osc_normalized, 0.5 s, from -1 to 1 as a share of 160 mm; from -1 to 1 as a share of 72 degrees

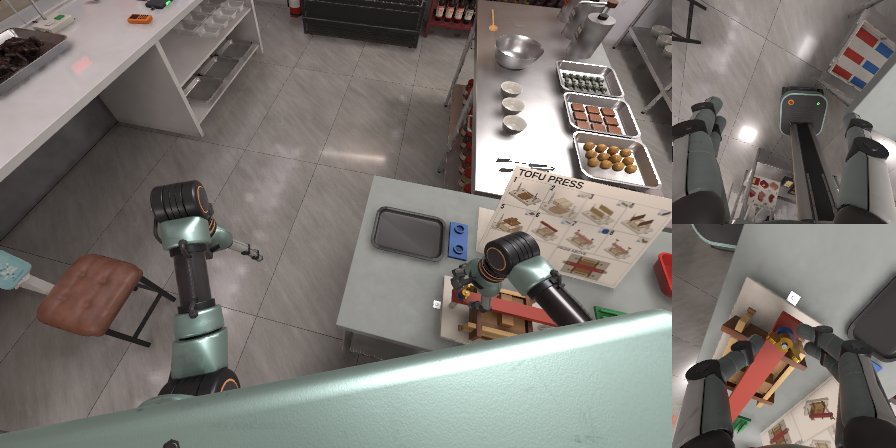R 309 -387 945, 0 0 -100, 98 18 0, 40, tips 0 -32 145, 12 21 146, -12 30 147. L 448 194 1056, 0 0 -100, 0 -100 0, 126, tips 0 75 145, 12 -74 147, -12 -74 147. Base. Camera 120 -13 1689, 52 -9 -85, -17 -99 0

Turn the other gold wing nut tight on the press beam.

[-0.004, 0.008, 0.143, 0.000, 0.000, 0.000, 0.36, 0.000, 0.018, 0.004, 0.000, 0.000, 0.000, 0.000, -0.011, -0.001, 0.000, 0.000, 0.000, 0.000, 0.000, 0.000, -1.00, 0.000, 0.000, 0.000, 0.000, 0.000, 0.000, 0.000, 0.000, 0.000, 0.000, 0.000, 0.000]
